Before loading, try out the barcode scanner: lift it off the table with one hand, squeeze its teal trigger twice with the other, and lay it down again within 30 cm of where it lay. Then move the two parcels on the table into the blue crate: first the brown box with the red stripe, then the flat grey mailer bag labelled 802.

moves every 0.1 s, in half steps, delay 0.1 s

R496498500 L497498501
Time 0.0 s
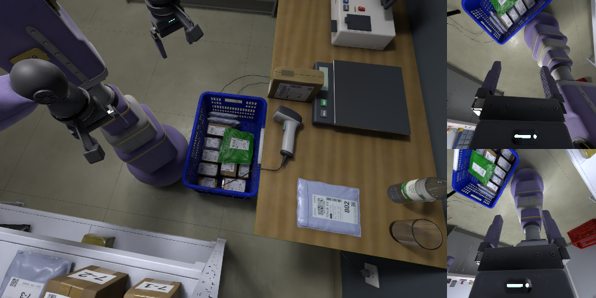C570 R431613301500600500419500441068e379570279 L467608359500600500419500441068e461559415

E490496
E465484
R497500501 E432469
E403456
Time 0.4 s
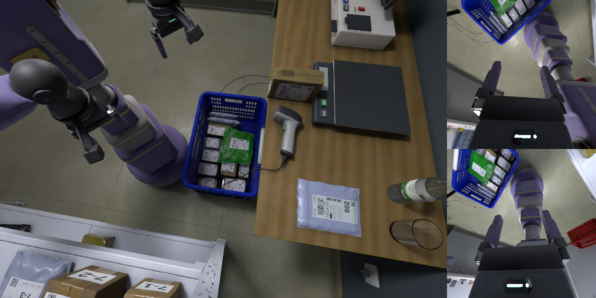C570 R431613301499600500419500441068e379570280 L467608359500600500419500441068e461559415

E387449
E389450
E408459
E442474
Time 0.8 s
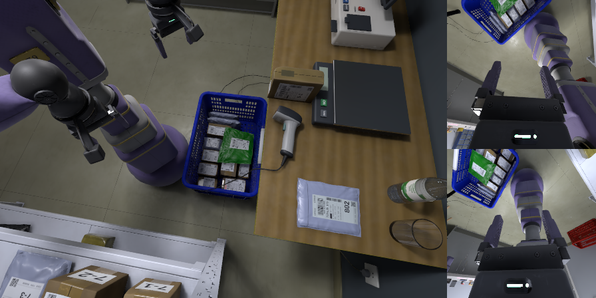C570 R431613301499600500419500441068e379570280 L467608359500600500419500441068e461559415

hold
hold
hold
hold
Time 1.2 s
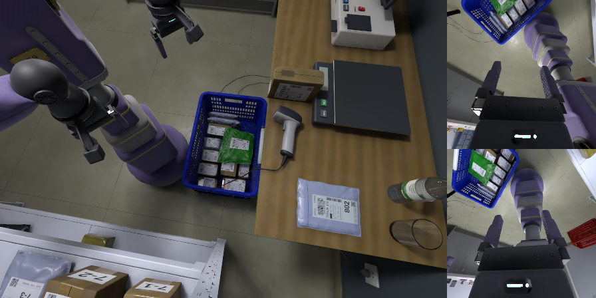C570 R431613301499600500419500441068e379570280 L467608359500600500419500441068e461559415

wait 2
R504490499503500489500 L511490501496496495500
R511478494507498475500 L529478499493492492500
R522464491509498457500 L553462494489488485500
R532452488515498441500 L575450491485484478500
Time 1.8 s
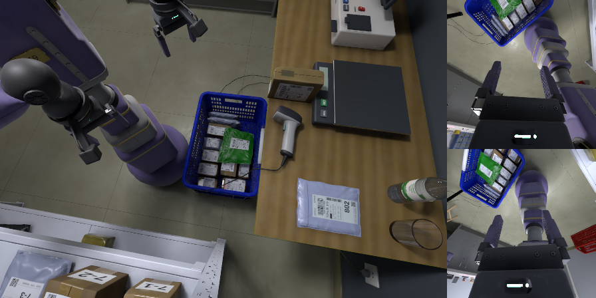C570 R433610300513599504420513441068e374570277 L472604359504600496422501438068e460558416

R538442486518496431500 L589442491482480476500
R539436483517496427500 L594438491481480474500
R539434483516496426500 L596438491481480473500
R539432483518496425500 L596436493481478473500
